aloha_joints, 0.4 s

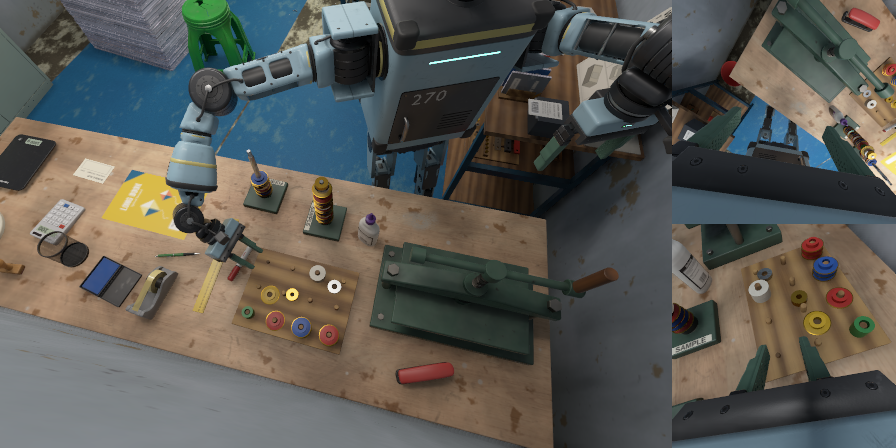R joints 104 89 -134 69 -22 61 -110, 337 -595 94, 40 59 -70, 83 -56 1, 41. L joints 120 14 -75 74 -71 116 -112, 427 61 496, 0 0 -100, 0 -100 0, 110. Torso joints 521. Base. Camera 694 -418 985, -42 7 -91, 20 98 -1
[2.102, 0.241, -1.303, 1.299, -1.242, 2.016, -1.953, 1.00, 1.807, 1.557, -2.332, 1.212, -0.381, 1.057, -1.925, 0.37, 0.521, 0.000, 0.000, 0.000]

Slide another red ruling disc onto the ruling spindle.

[2.103, 0.242, -1.302, 1.301, -1.241, 2.016, -1.951, 1.00, 1.525, 1.301, -2.101, 1.020, -0.226, 0.926, -1.818, 0.37, 0.521, 0.000, 0.000, 0.000]
